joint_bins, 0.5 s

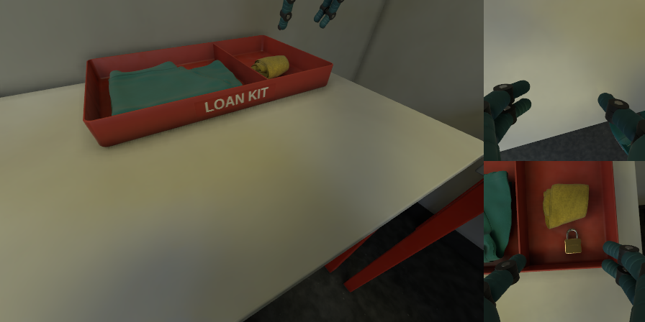R joints 110 94 -124 99 93 -46 127, 484 -494 961, 36 -8 -93, -22 -98 0, 88, tips 0 -53 146, 12 52 147, -12 52 147. L joints 60 64 -38 118 82 -97 119, 425 219 987, 15 -10 -98, -52 -85 1, 78, tips 0 48 146, 12 -47 147, -12 -47 147. Torso joints 487. Base. Head -40 45. Camera 170 -52 1046, 54 -46 -71, -64 -77 0

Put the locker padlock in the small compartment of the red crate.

138 154 136 202 30 122 224 200 128 124 128 128 131 128 128 132 128 128 128 128 128 128 128 128 159 128 128 128 128 128 128 128 128 128 128 128 128 128 128 128
